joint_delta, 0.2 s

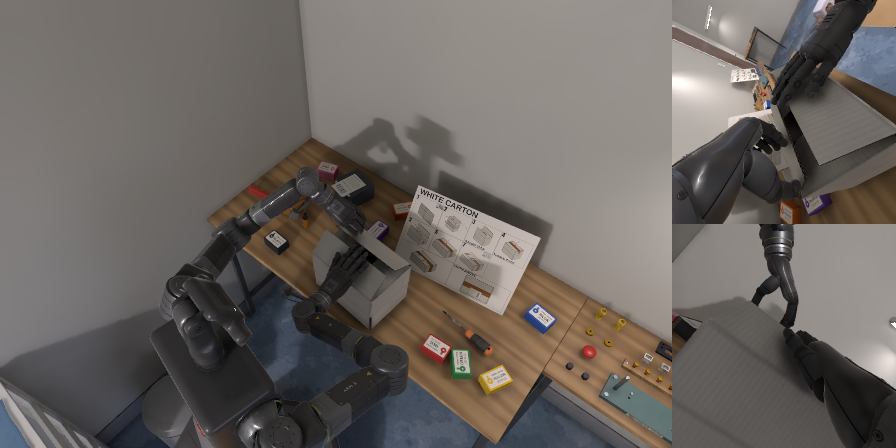R joints 76 3 -108 103 -13 -90 104, 478 133 973, 71 17 -69, 67 16 73, 30, tips 56 104 74, 27 145 95, 4 154 101, -18 145 97, -41 124 84. L joints 58 39 -29 86 78 -85 -61, 568 239 1044, 38 5 -92, -14 99 -1, 54, tips 15 -12 124, 19 -80 126, 4 -82 125, -13 -83 121, -28 -85 109. Torso joints 324. Base. Camera -23 -523 2273, 36 51 -78, 79 -61 -3

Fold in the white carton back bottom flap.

R503504506500517514494499t500500500i500498502m500499501r501499502l501497503 L459511501530498517501501t500500500i503497500m500500500r500500500l500500500 B500500500
